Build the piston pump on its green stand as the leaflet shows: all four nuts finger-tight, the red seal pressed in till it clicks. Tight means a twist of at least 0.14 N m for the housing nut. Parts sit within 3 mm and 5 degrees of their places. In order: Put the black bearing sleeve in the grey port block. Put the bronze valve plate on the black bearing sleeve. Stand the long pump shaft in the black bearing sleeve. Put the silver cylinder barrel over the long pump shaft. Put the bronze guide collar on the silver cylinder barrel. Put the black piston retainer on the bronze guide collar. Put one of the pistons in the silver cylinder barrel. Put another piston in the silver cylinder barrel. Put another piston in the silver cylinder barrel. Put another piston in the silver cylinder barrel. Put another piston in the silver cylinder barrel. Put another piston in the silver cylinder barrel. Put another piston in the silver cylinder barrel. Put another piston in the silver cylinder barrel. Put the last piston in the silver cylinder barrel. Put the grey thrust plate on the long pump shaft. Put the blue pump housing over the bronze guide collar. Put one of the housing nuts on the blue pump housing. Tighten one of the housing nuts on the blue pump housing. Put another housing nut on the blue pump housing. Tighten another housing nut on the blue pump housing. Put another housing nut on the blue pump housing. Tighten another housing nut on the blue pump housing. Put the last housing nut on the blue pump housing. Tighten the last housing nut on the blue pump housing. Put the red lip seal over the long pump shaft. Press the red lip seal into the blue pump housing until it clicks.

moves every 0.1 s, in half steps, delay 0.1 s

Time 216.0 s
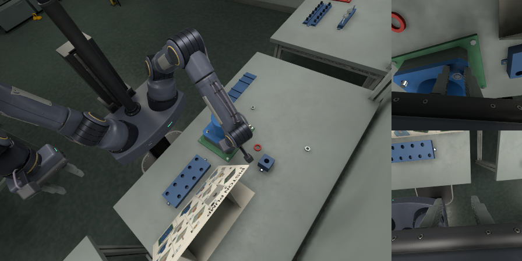C557 R389615289500600500434500425050e331563342 L497696347485594530410500456025e474588377

L478498510
L496500476
L514500457
L520498467
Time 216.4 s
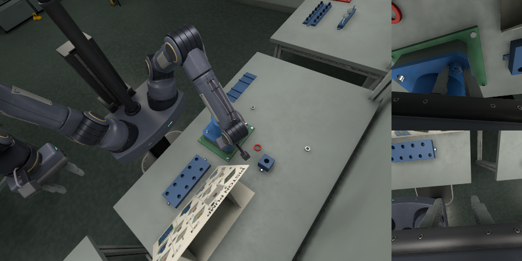C557 R389615289500600500434500425050e331563342 L496696347485594531410501456025e473588376

L518498496
L504498528
L484498544
L477500536
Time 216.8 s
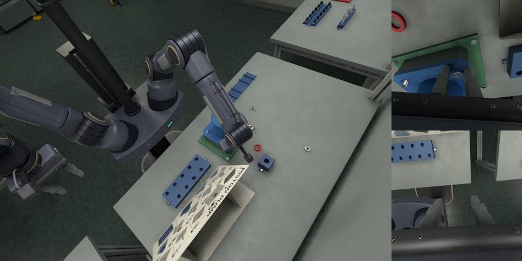C557 R388615289500600500434500425050e331563342 L496696349485594530410500456025e473587378

L481500511
L496500476
L517498458
L524498466e503524480
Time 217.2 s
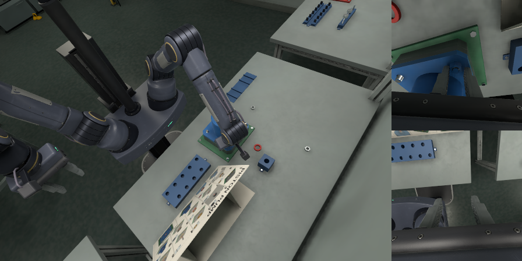C557 R389615289500600500434500425050e331563342 L495696349485594531410501456025e472586378

L521498493
L502498529
L485498546
L478498538
